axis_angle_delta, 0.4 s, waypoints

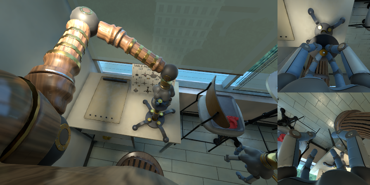R 304 -500 1127, 0 0 -100, 0 100 0, 80, tips 0 -50 179, 50 0 179, 0 50 179, -50 0 179. L 513 2 1203, 1 0 -100, 82 -57 0, 23, tips 0 21 179, 22 0 179, -1 -21 179, -20 0 179. Base. Camera 103 18 1900, 52 17 -84, 31 -95 0

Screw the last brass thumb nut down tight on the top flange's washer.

right position: 0.0 0.0 0.1; gripper: 7.9; index: 0.0 0.0 0.0; middle: 0.0 0.0 0.0; ring: 0.0 0.0 0.0
left position: 0.0 0.1 0.2; rotation: 0.00 0.00 -1.00 38.2; gripper: 0.8; thumb: 0.0 -0.9 -0.5; index: -1.3 -0.1 -0.7; middle: 0.1 1.4 -0.7; ring: 1.4 0.0 -0.7
base: 0.0 0.0 0.0
